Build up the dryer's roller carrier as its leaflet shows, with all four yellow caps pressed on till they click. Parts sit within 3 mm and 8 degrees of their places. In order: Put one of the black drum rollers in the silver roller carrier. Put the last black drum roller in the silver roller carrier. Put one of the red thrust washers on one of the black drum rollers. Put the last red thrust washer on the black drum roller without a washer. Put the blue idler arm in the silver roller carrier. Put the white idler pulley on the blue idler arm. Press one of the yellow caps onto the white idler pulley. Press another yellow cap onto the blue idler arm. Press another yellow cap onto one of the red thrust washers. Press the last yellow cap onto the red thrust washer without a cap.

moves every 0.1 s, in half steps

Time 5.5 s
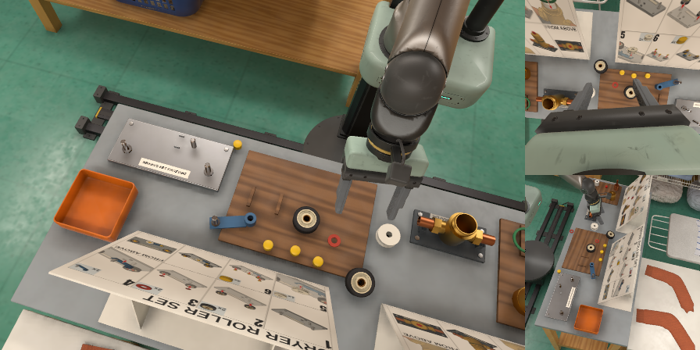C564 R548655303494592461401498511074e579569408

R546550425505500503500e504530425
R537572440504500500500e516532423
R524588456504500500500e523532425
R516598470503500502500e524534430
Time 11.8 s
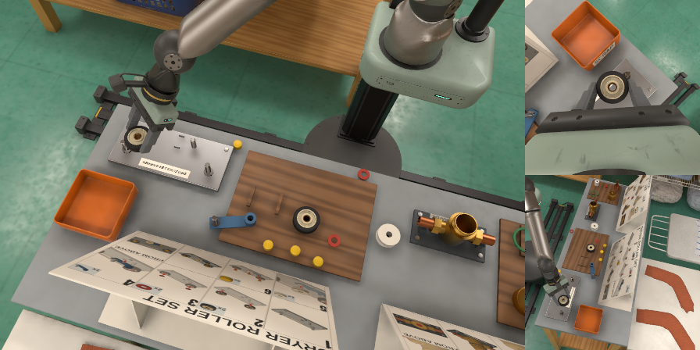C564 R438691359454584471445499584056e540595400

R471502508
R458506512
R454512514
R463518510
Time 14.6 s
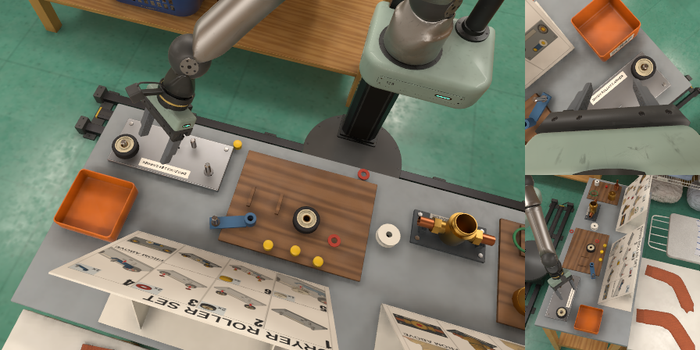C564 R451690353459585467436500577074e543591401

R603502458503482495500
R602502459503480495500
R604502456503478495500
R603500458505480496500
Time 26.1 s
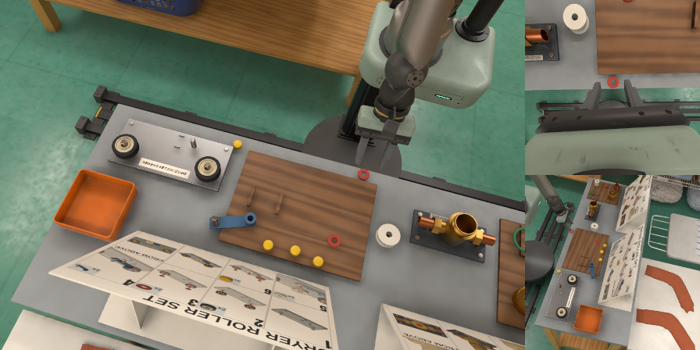C564 R567700351491592462402500522042e582566415

R497522489
R496536491
R499542495
R499538497
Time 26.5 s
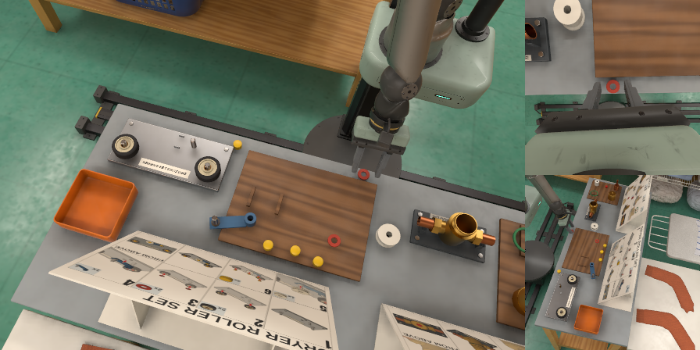C564 R566708349492592462402500522042e569571411

R499528497
R500514500
hold
hold
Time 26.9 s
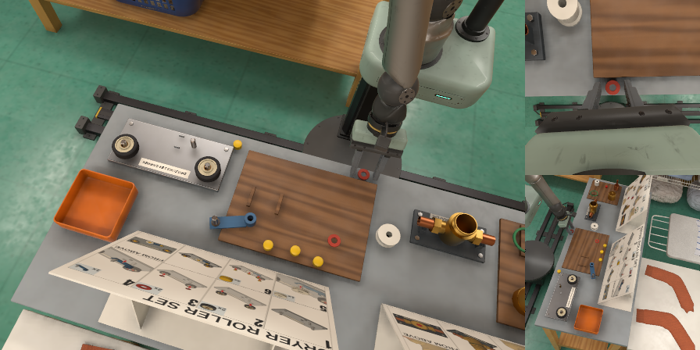C564 R566710349492592462402500522042e563574409

hold
R500500500500500500472
hold
hold
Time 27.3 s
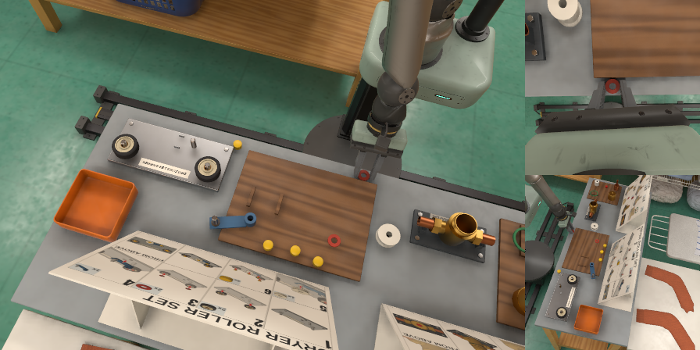C564 R566710349492592462402500522026e563574409

R500502500
R500498500
R500486500
R500472500
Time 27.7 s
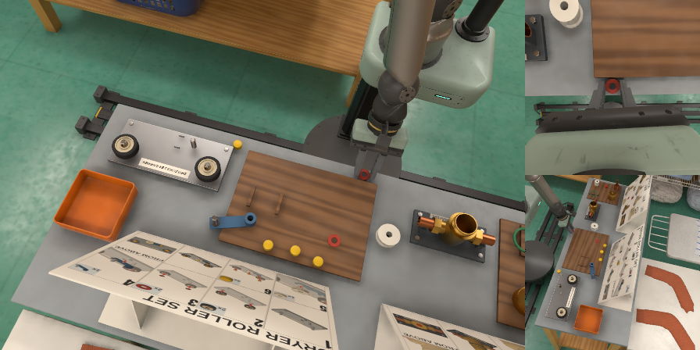C564 R566708349492592462402500522026e565573410

R496466500500502500500
R490468501500504500500
R488470500502504501500
R491472499502504501500
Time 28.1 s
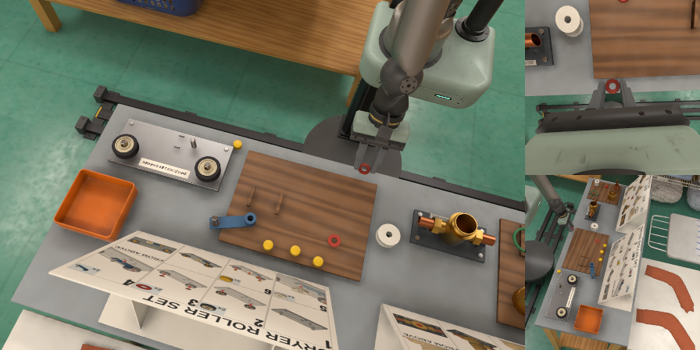C564 R564702349491592463403500524026e578568412

R491470499500504500500
R471464498498506499500
R444458499500510500500
R423464500500514500500
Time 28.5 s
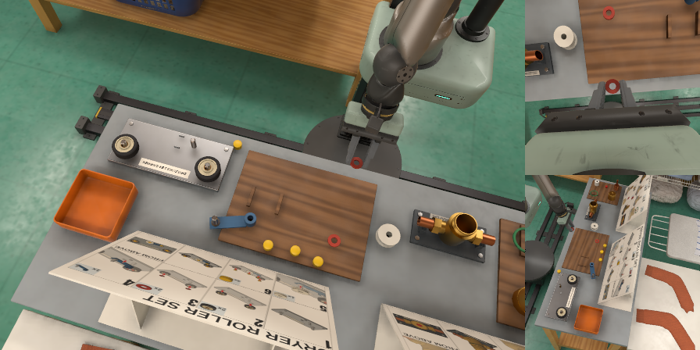C564 R556693349489592463405500530026e591565414

R408480500500518500500
R398494501502520501500
R397500500502518501500
R397500500499520502500
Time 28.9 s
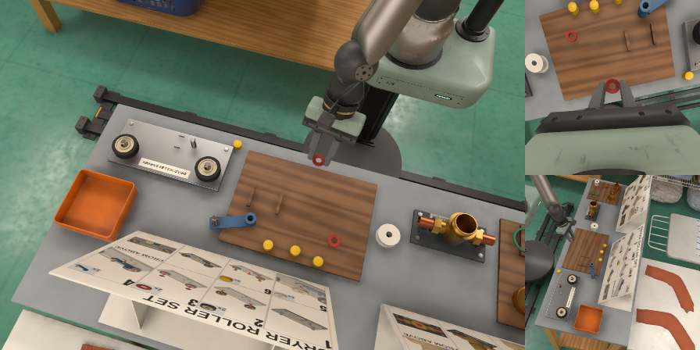C564 R534691349484592465410500543026e586567409

R395500499499520502500
R398500498500520500500
R398500498500520500500
R400500500499518502500
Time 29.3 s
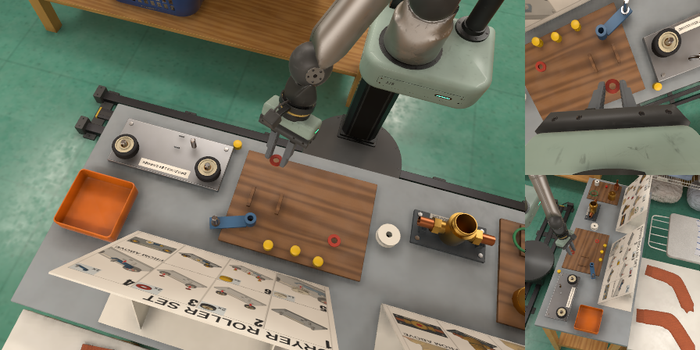C564 R511691348479592468418501557026e578572401

R398500501499518502500
R398500501499518502500
R398502498499516502500e452534471
R405504498500514500500e450536474
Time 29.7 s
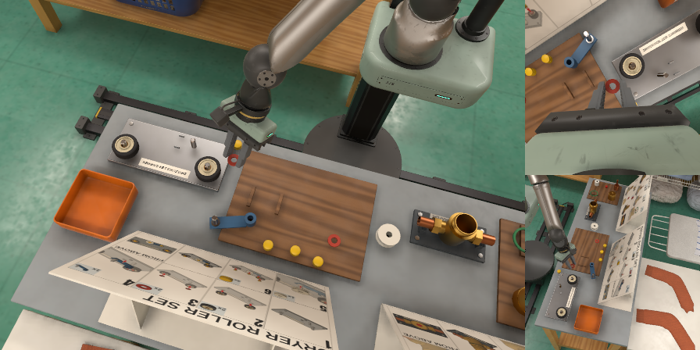C564 R488692348475592471425500567026e569579394

R416508500500512500500
R434512500499508502500
R459514498499504502500
R481512500
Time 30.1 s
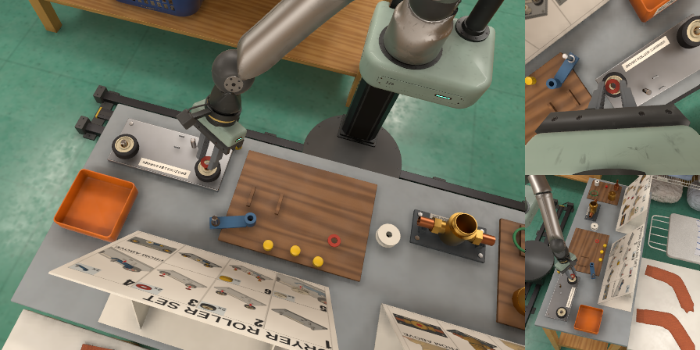C564 R476694348473592472429500570026e560586389

hold
R500500500500502500500
R500500500
hold
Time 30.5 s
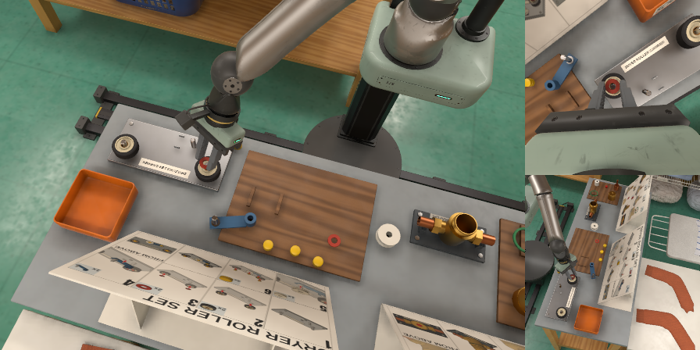C564 R475695348473592472430500571026e559586389

R500504500
R503510502
R505516503
R503516502
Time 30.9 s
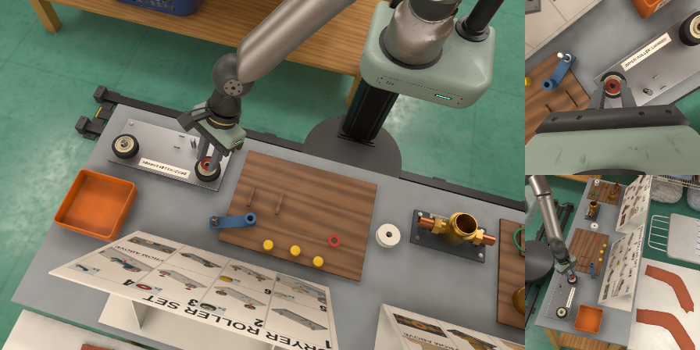C564 R476697349473592472430500571026e559587389

R500516500
R498520499
R500518500500498500500
hold
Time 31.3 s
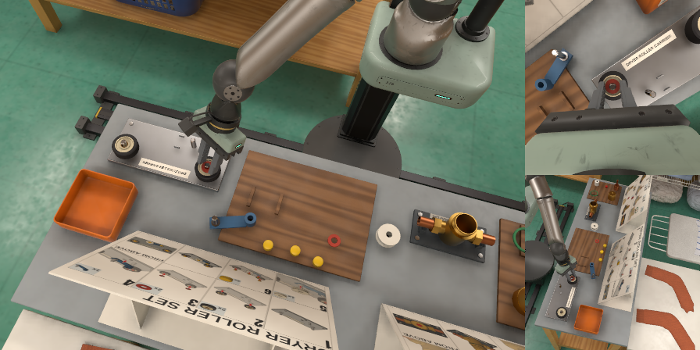C564 R476701348473592472429500570026e557588389

hold
hold
R500500500500500500515
R500500500500500500511
hold
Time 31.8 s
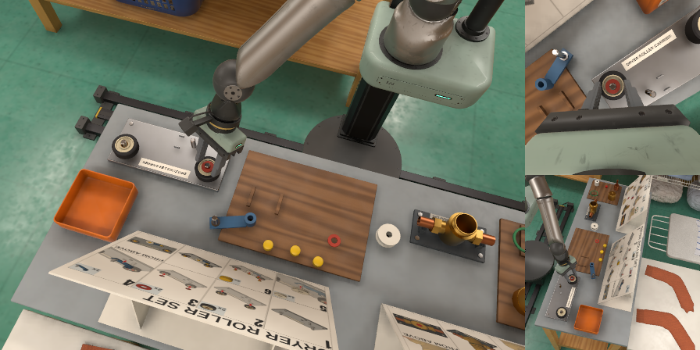C564 R476701349473592472429500570038e557588389

hold
hold
R508492495
R518484490500498500505
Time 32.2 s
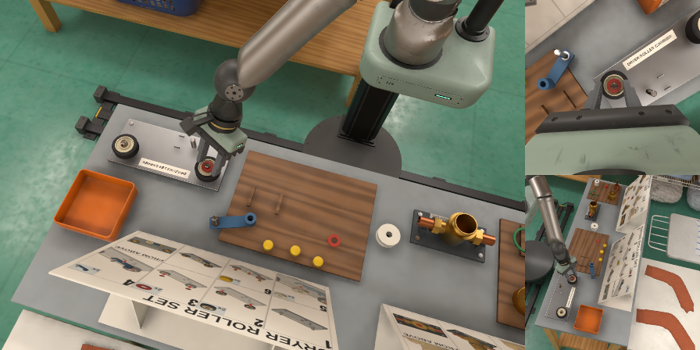C564 R477700348473592472429500570037e558588389

R541484476500494500500
R564490464500488500500
R578494456499484502500
R586498452499482502500
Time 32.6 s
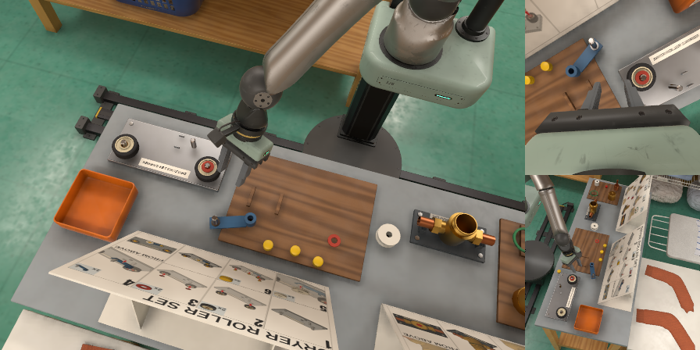C564 R492698340475592469422500563042e565583389

R588500448499480502500
R590500449499478502500
R589500451497476501500
R590500449498476499500
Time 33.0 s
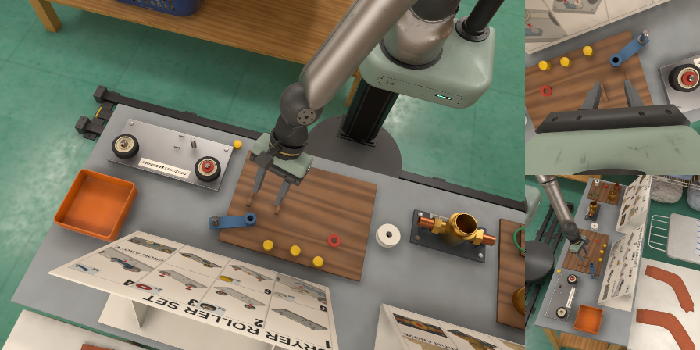C564 R511697329480591464413500549042e572580389

R590500449498476499500
R590500449497476501500
R588500453497478501500
R589502451500480500500
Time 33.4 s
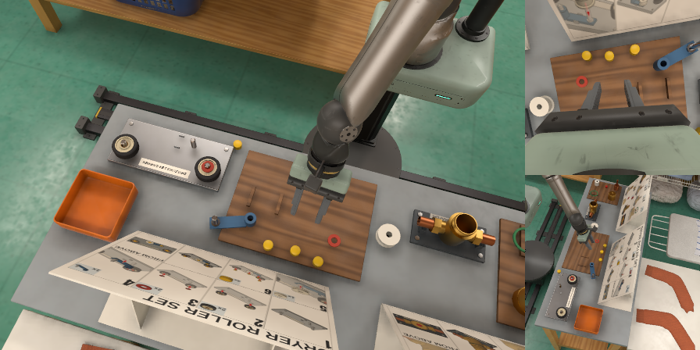C564 R531698318486590460406500533042e578578389

R579504455500484500500
R568506462497488501500
R547508473498492499500
R528508484
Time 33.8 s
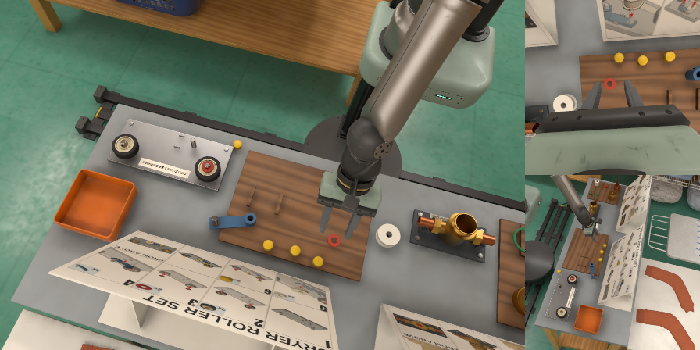C564 R545699310489590458403500525042e584578386

R514506492500498500500
hold
hold
R499508495
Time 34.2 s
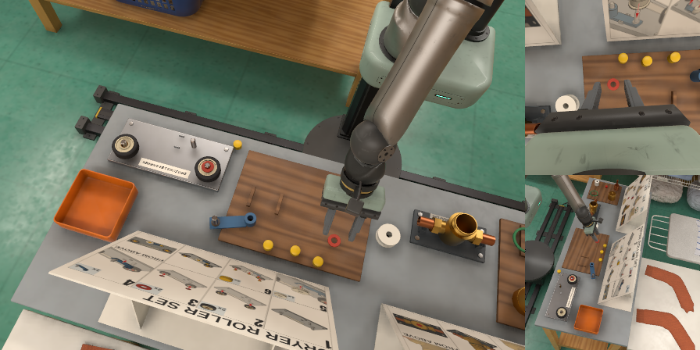C564 R546700310489590458403500524042e584579385

R496516491
R496528491
R496536495
R499532497
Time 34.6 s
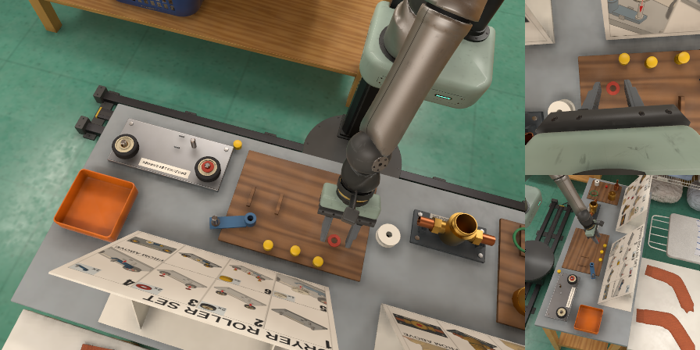C564 R545706308489590458403500524042e580582382

R500524500
R500512500
R500504500
hold
hold
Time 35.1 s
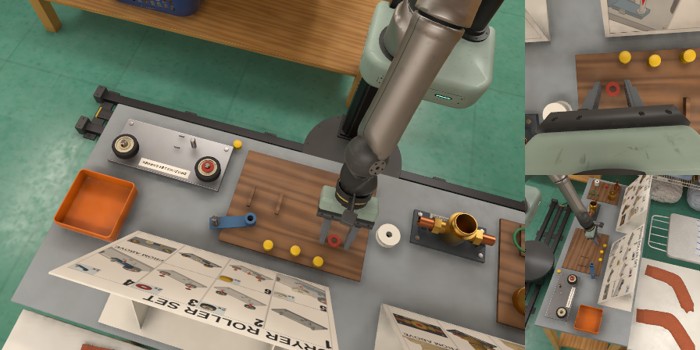C564 R545708308489590458403500524042e578584381

R500500500500500500472
hold
hold
hold
R500498500
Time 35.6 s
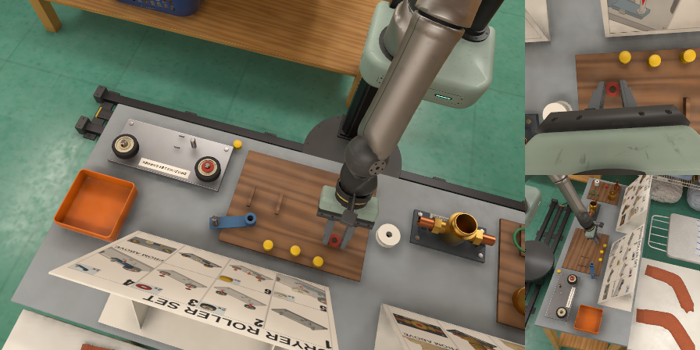C564 R545708308489590458403500524027e578584381

R500484500
R496466502500502500500e519484514
R486444508500506500500
R468432513500508500500
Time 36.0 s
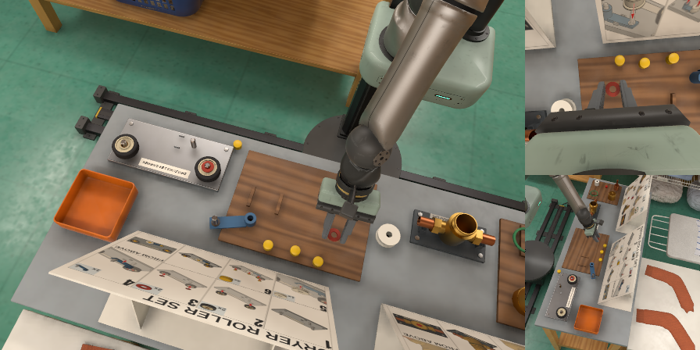C564 R543699309488590458404500527027e582580384

R446440523500510500500
R423458535500514500500
R409478541500516500500
R406492543500516500500
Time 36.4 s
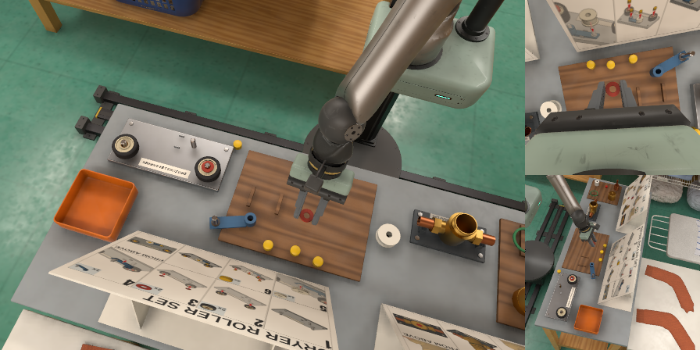C564 R525691317484590460407500537027e582577389

R406500543500516500500
R404500542500518500500
R406500543500518500500
R405500545500518500500
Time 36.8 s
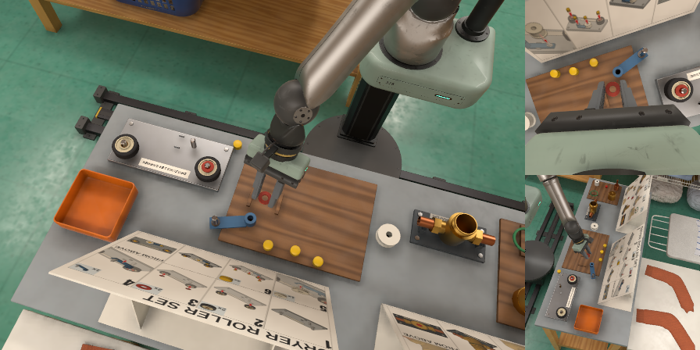C564 R507691325480590462412500548027e574579389

R405500545500520500500
R406500543501520503500
R406500543501520503500
R405500545500520500500
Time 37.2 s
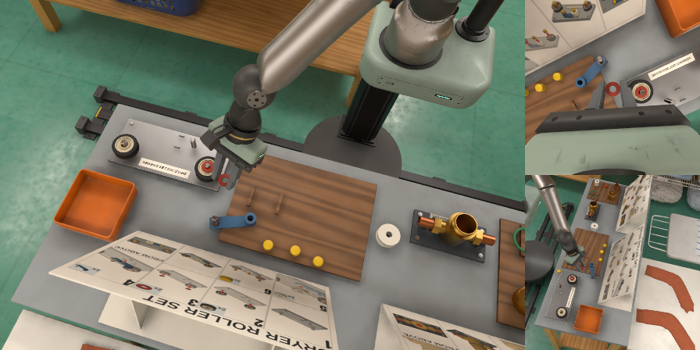C564 R483691336473590466422500562027e566584388

R406500543500520500500
R406500543499520502500e452528501
R406500543499518502500
R405500545500516500500
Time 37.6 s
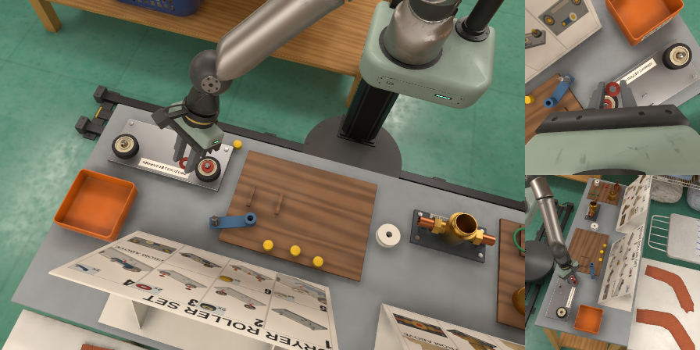C564 R462691346469590470431500573027e555590388

R406500543500516500500
R407500544499516502500
R407500544499516502500
R408502542500514500500
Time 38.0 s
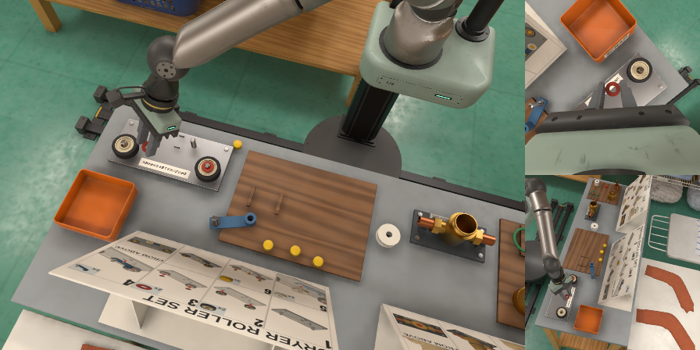C564 R441691355465590474441500580027e544600388

R416508538500510500500
R428512533499508502500
R453514523501506503500
R476514513
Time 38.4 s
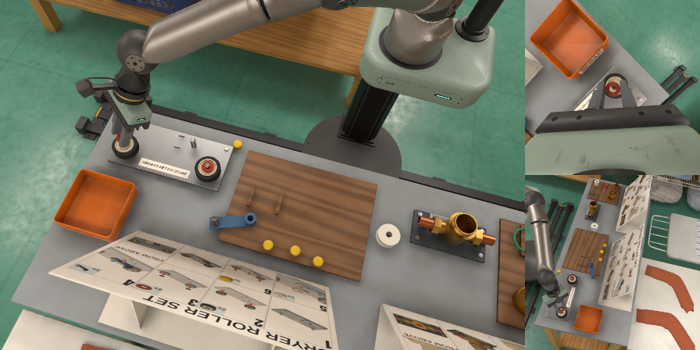C564 R428694361464590476445500583027e534611390

R490508505
hold
hold
hold
R499508497498502499500
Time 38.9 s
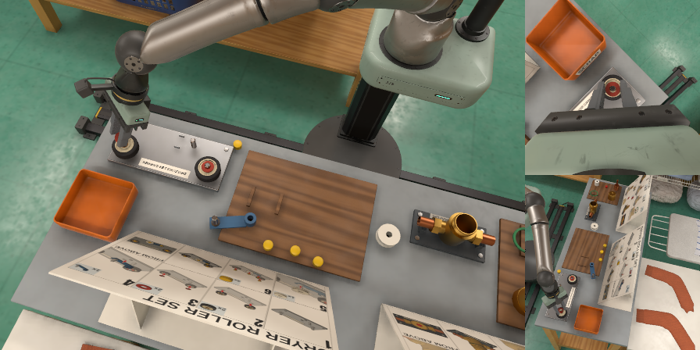C564 R427695362463590476445499583027e532612390

R499516497
R498518499
R500516500
R500518500
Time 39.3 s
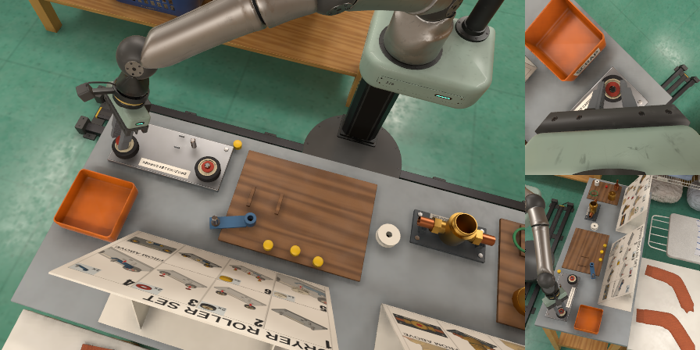C564 R426698362463590476446500584027e532614390

R500520500
R500514500
hold
hold
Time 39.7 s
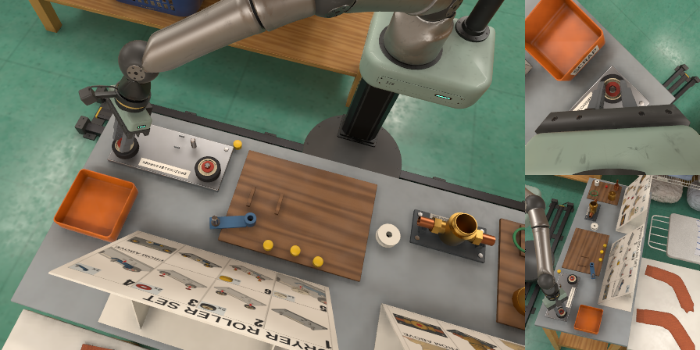C564 R426701362463590476446500584027e531615390

R501500498501500498514
R501500498500500500510
hold
R500500500500500500500
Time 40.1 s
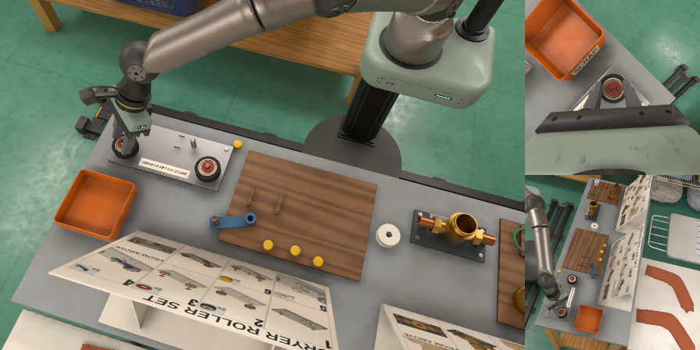C564 R427701362463590476446500584037e531615390

R501492498500498500503
R507476497
R524466487500498500500
R554466470501496498500
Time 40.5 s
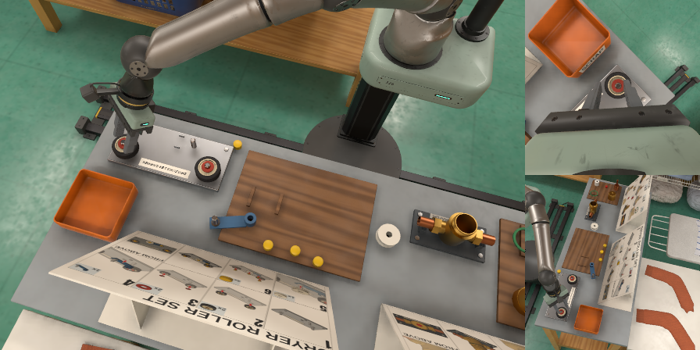C564 R431696359464590476444500583040e534611390

R578474456501492498500
R590486449500490500500
R592498449500490500500
R595502448501490498500
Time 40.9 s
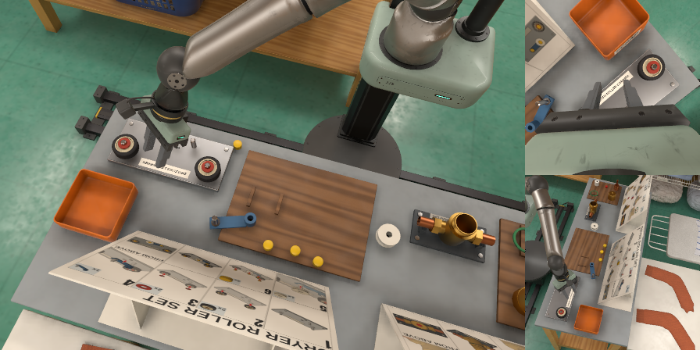C564 R451693348466590473438500579040e547599386

R596500446501488498500
R596500446501488498500
R595500448501488498500
R596500446500488500500
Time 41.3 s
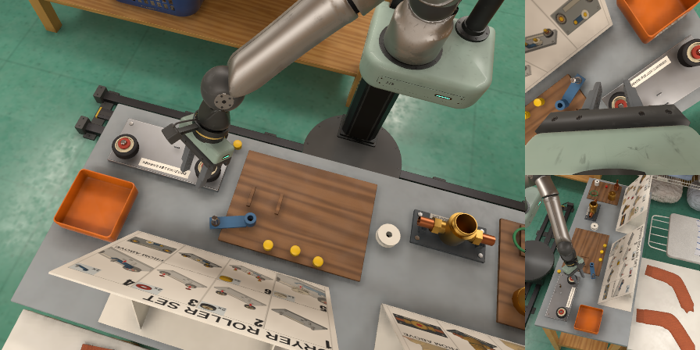C564 R472693337469590470431500573040e559591383

R594500445500488500500
R594502445501490498500
R590504449501492498500
R584504455500492500500
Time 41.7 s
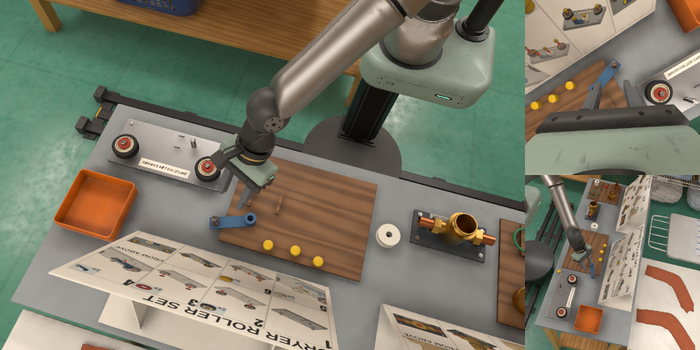C564 R490693326471590469427500568040e571587380

R566506465500494500500
R541508476
R520510486501498498500
hold
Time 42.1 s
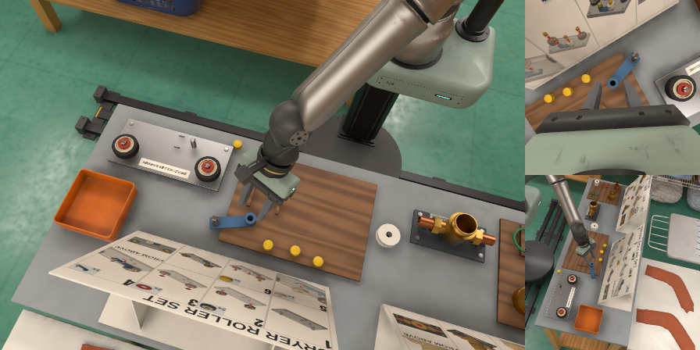C564 R501695321473591468424500566040e577586379

R502500501
hold
hold
R494508494
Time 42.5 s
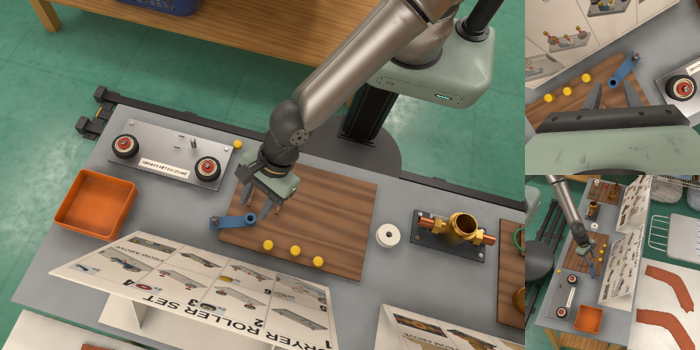C564 R501695321473591468424500565040e577586379

R490520489
R494536491
R497546498
R500540500499500502500e477514495
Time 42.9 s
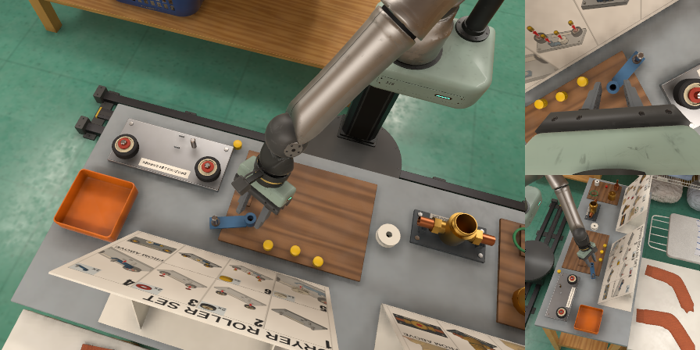C564 R499703319473591468424500565040e573590376

R500530500e481510500
R502516501e491506499
Re498502499
hold
hold
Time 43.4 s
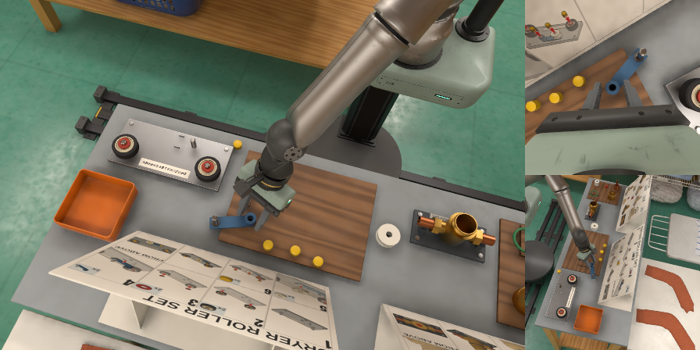C564 R500706319472590468424500565040e571591376

R498500499500500500472
hold
R500500500
hold
R500496500
